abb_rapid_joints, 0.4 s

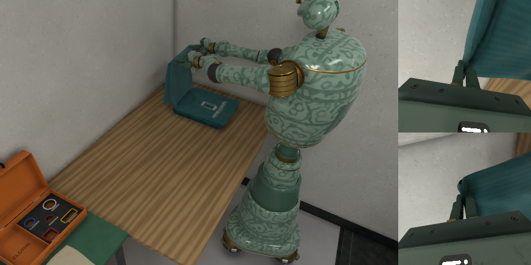R joints 53 -1 -28 42 12 -17 -71, 761 -87 330, 93 26 -25, -24 -7 -97, 7. L joints 75 4 -102 52 21 -75 37, 713 93 332, 93 25 -25, -24 -7 -97, 7. Torso joints 504. Base. Camera -378 1222 1203, 47 -59 -66, -75 -66 6
T_ROB_R: MoveAbsJ [53.2,-0.8,-28.2,41.6,11.6,-16.9,-71.5], vmax, fine, tool0;
T_ROB_R: g_MoveTo 7.4;
T_ROB_L: MoveAbsJ [74.5,3.7,-101.7,52.3,21.0,-75.0,37.4], vmax, fine, tool0;
T_ROB_L: g_MoveTo 7.4;
Set_torso [503.6];
Set_base [0.0,0.0,0.0];

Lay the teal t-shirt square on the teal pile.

T_ROB_R: MoveAbsJ [45.9,1.8,-27.0,53.8,12.1,-24.1,-69.5], vmax, fine, tool0;
T_ROB_R: g_MoveTo 4.4;
T_ROB_L: MoveAbsJ [72.3,6.1,-100.0,59.7,22.2,-81.1,38.7], vmax, fine, tool0;
T_ROB_L: g_MoveTo 4.4;
